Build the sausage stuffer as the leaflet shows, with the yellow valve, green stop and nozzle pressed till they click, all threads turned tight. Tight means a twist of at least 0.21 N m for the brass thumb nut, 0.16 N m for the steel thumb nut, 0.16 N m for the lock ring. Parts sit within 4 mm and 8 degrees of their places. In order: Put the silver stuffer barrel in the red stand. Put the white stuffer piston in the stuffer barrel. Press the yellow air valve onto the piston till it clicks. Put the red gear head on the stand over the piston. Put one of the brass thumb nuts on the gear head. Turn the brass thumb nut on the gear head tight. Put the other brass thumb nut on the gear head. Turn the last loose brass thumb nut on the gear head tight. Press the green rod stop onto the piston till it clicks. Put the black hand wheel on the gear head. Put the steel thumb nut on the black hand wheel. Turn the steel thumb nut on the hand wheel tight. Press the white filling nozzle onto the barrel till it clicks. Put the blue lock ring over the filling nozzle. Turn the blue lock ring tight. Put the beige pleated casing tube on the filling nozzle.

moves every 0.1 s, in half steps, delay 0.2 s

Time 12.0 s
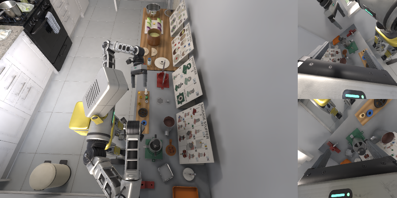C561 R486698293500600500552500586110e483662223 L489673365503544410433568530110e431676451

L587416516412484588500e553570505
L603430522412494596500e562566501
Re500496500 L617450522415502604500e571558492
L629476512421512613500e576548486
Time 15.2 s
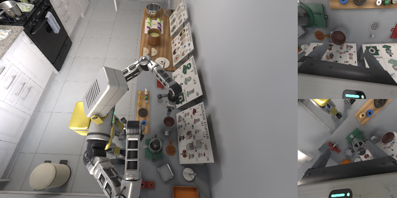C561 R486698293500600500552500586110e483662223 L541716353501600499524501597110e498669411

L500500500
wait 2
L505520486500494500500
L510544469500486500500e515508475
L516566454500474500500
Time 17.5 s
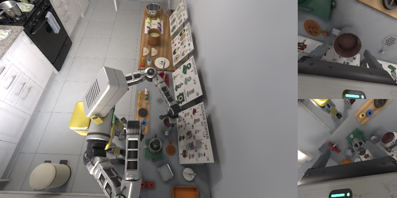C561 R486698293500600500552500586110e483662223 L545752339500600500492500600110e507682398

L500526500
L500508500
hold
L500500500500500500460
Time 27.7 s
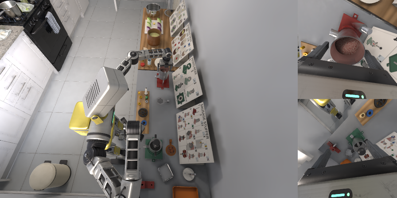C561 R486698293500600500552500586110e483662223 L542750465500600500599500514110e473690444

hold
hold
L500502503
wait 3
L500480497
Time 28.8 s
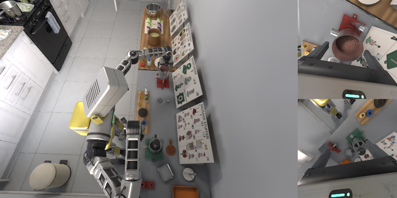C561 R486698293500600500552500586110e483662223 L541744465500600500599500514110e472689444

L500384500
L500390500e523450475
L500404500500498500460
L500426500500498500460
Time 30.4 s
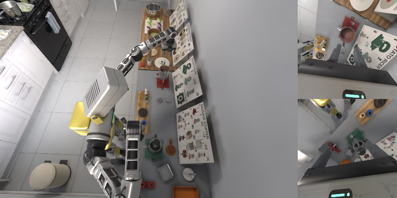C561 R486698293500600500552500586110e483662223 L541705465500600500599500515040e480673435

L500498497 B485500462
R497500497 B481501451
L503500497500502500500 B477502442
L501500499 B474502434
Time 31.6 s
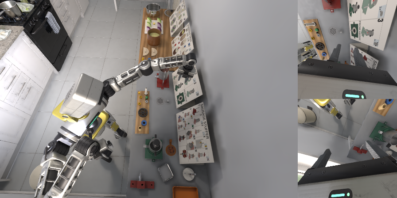C561 R437698273500600500586499551110e402663213 L567705399500600500594500466040e499672402

L500500503 B487501468
L500500503 B492500480
R503500500 L503502503 B498500491
L503502503 B504500491
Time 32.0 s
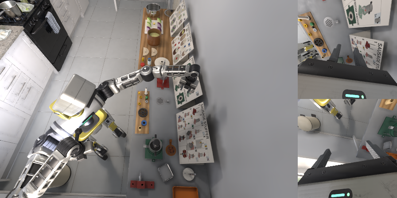C561 R422698273501600500592499539110e378663218 L568705379500600500588500453040e501672391

R503500500 B510500480
L500500497 B515499464
B521499451
R498500496 L500500494 B525499441
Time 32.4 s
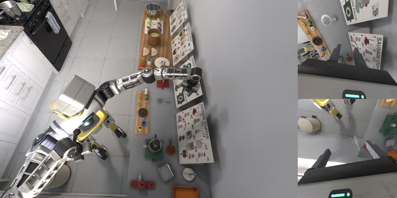C561 R420698270500600500594500534110e372662217 L572705369500600500586500448040e507673381

B528498434
L501500496 B531498429
B532498427
B531498428
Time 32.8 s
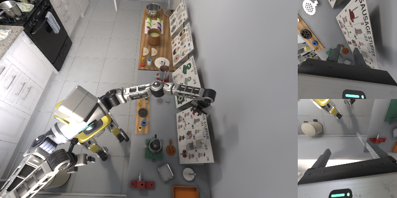C561 R416698259500600500598500518110e362662215 L582705332500600500576500435040e519673358

B529498432
B526498439
L500500503 B522499448
B516499460
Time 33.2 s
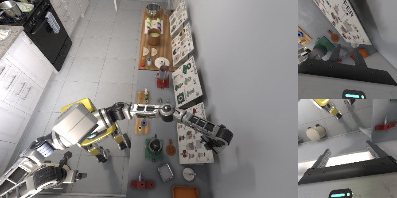C561 R409698245500600500600500497110e346663214 L586705280500600501561501420040e530672319

L502500504 B511500474
L500498506 B505500488
R503500503 L502500507
hold
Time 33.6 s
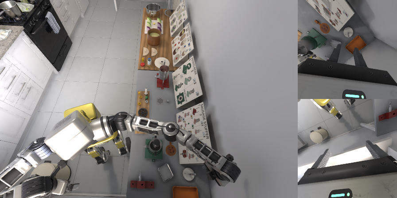C561 R402698237500600500599500483110e336663215 L583705249500600501550501413040e533673295

hold
hold
L499526499500486500500
L500554500500472500500
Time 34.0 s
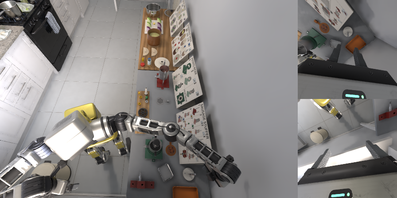C561 R403698238500600500599500483110e337662215 L583705250500600500550500413040e533673297

L500570500500458500500
L497574497500446500500
L497574497499442501500
L497574497499442501500
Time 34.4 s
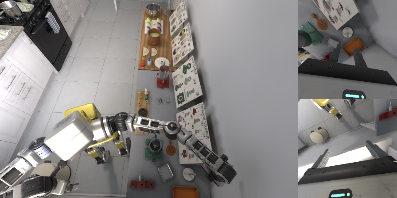C561 R403698238500600500599500483110e337662215 L583717250500600501569500428040e536680302

L496574499500446500500
L496570499500454500500e503518517
L497560497499468499500
L499548499499484499500
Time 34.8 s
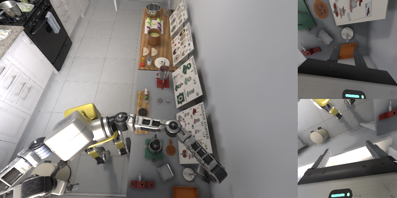C561 R403698238500600500599500483110e337662215 L582731250500600501591500458040e537685305

L500528500500494500500
hold
L500500500
hold
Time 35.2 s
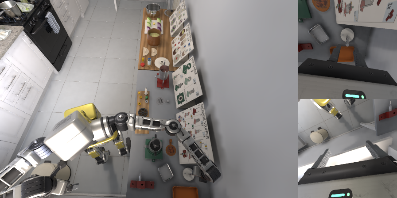C561 R403698238500600500599500483110e337662215 L582742249500600500596500473040e538687307

hold
L500496497500486500500
L500492497500472500500
L498488496500458500500
L498488496499448501500
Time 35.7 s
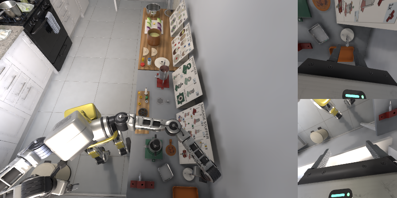C561 R403698238500600500599500483110e337662215 L582741249500600500597500477040e538687306

L498488496499444501500
L498492496500444500500
L500498494500448500500
L500506497500454500500
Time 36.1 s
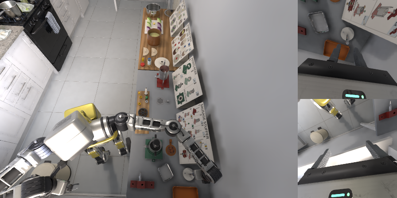C561 R403698238500600500599500483110e337662215 L582739248500600500598500519040e538687306

L500514500500468500500
L500520500500480500500
L500514500
hold
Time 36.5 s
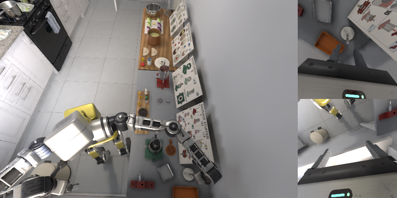C561 R403698238500600500599500483110e337662215 L581740248500600500589500545040e538687305

hold
hold
hold
L500496500500486500500e500490497
L500492500500470500500
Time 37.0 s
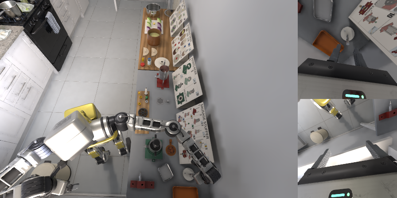C561 R403698238500600500599500483110e337662215 L581742248500600500587500549040e538688305

L501488499500458500500
L500488500500448500500
L500488500500444500500
L500490500500444500500
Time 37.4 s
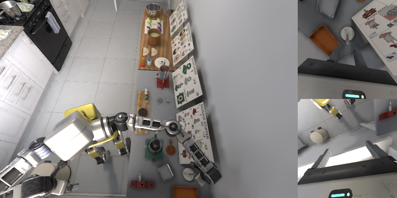C561 R403698238500600500599500483110e337663215 L582740248500600500573500569040e538687305

L500498500500448500500
L500508500500456500500
L500516500500468500500
L500518500500480500500
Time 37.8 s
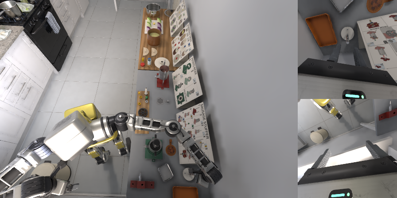C561 R403698238500600500599500483110e337662215 L581739248500600500540500592040e538686305

L500512500500490500500
hold
hold
hold
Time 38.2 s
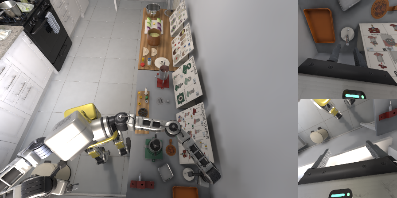C561 R403698238500600500599500483110e337662215 L581742248500600500527500596040e538688305

hold
L500496500500514500500
L500492500500530500500
L500490500500542500500e500490497
L500490500500552500500
L500488500500556500500
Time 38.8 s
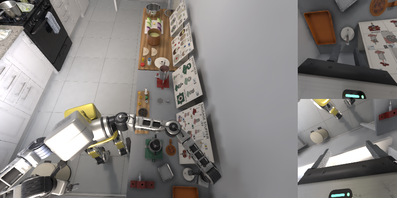C561 R403698238500600500599500483110e337662215 L582740248500600500541500591040e538687305

L500490500500556500500
L500498500500552500500
L500508500500546500500
L500516500500532500500
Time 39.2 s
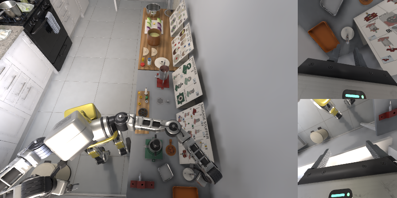C561 R403698238500600500599500483110e337662215 L582738248500600500571500571040e538686305

L500518500500520500500
L500512500
L500504500500502500500
hold
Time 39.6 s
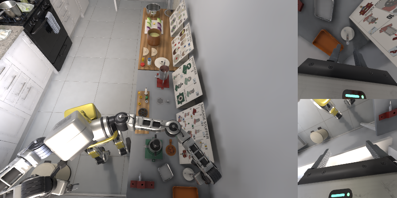C561 R403698238500600500599500483110e337662215 L581741248500600500587500549040e538688305

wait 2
L500496500500486500500
L500492500500470500500
L500488500500458500500
L500488500500448500500
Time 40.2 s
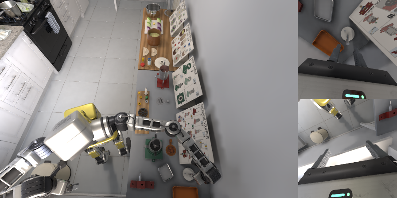C561 R403698238500600500599500483110e337662215 L581741248500600500585500552040e538688305

L500488500500444500500e500490497
L500492500500444500500e500490497
L500498500500448500500e499496501
L500508500500456500500
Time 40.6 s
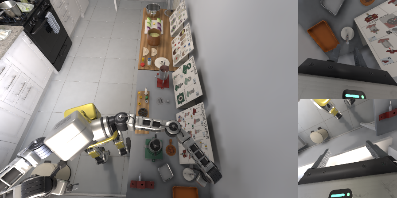C561 R403698238500600500599500483110e337662215 L582739248500600500556500583040e538686305

L500516500500468500500
L500518500500480500500
L500512500499490501500
hold
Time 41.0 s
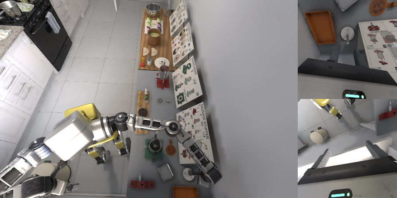C561 R403698238500600500599500483110e337662215 L582740248500600500531500595040e538687305

L500500500500500500500
L500500500
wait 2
L500494500500514500500
L500488500500528500500
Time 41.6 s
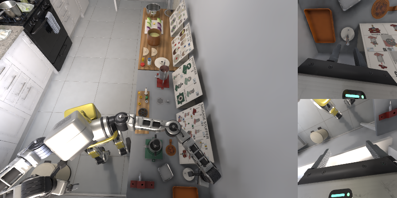C561 R403698238500600500599500483110e337662215 L582742248500600500527500596040e538687305

L500486500500540500500
L500488500500546500500
L500494500500546500500
L500502500500542500500
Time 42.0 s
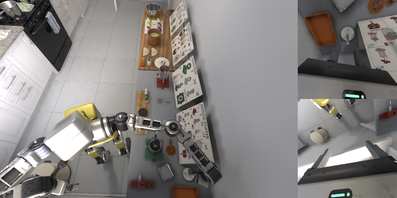C561 R403698238500600500599500483110e337662215 L582740248500600500544500590040e538687305

L500512500500530500500
L501518501500518500500
L500512500
L500504500500502500500
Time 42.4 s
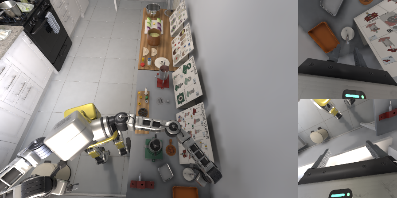C561 R403698238500600500599500483110e337662215 L582740248500600500569500572040e538687305

hold
hold
hold
L500488500
L499480499
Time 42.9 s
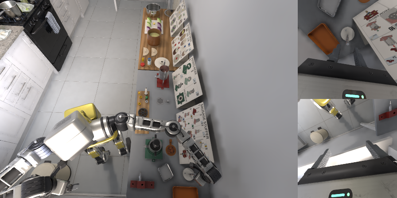C561 R403698238500600500599500483110e337662215 L582742248500600500572500570040e538688305

L499494499
L501514499
L501518499e499496499
Le500494497
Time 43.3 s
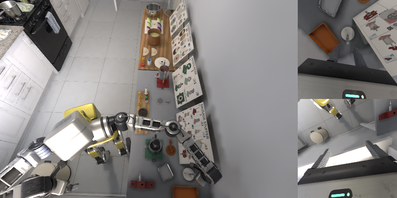C561 R402698238500600500599500483110e337662215 L581740248500600500572500570040e538687305

hold
hold
hold
L500520500
L499540501
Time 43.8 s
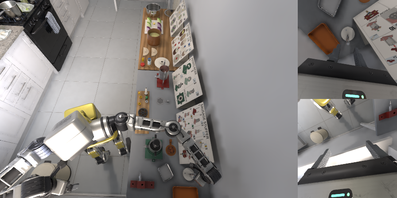C561 R403698238500600500599500483110e337662215 L582742247500600500572500570040e538687305

L499548501
L500548500
L503546500
L500540500
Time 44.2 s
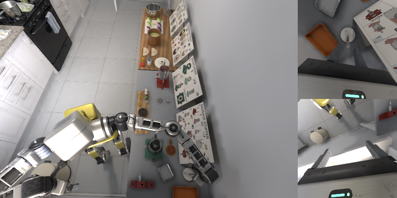C561 R403698238500600500599500483110e337662215 L581749247500600500572500570040e538690305

L500522500
L500506500
hold
L500500500500500500460
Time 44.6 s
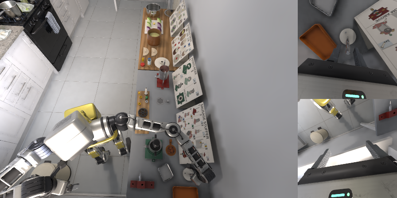C561 R403698238500600500599500483110e337662215 L582757247500600500572500570040e538693304

L500500500
hold
hold
hold
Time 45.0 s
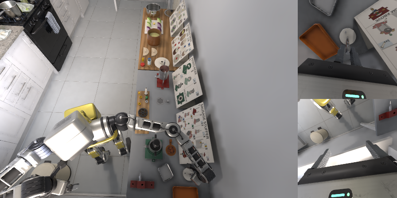C561 R403698238500600500599500483110e337662215 L582757247500600500571500570012e538693304

hold
L500474500
L496448499
L480428498
L459420497
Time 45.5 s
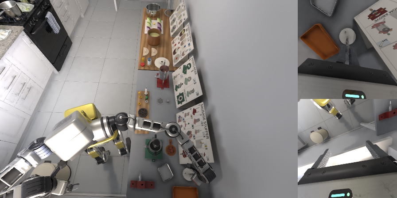C561 R403698238500600500599500483110e337662215 L582753247500600500571500570011e538692304

L433416495e501470537
L414414496
L399420496
L394428493
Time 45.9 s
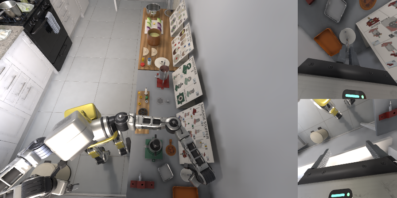C561 R403698238500600500599500483110e337662215 L571736247500600500571500570011e538686310

L387436492
L381444492
L378450492e496476493
L377454491
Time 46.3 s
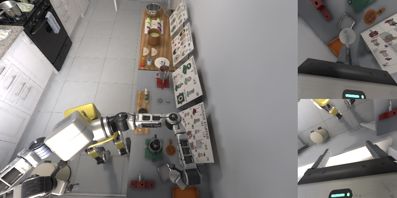C561 R403698238500600500599500483110e337662215 L544720245500600500571500570011e538683315

L377456491
L375460492
L375460492
L377460491e482456452
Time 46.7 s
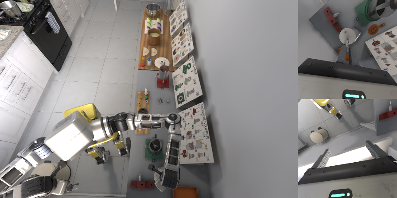C561 R403698238500600500599500483110e337663215 L521711244500600500571500570011e537678312

L387462492e477452451
L401468495e476458455
L423476494
L445482495
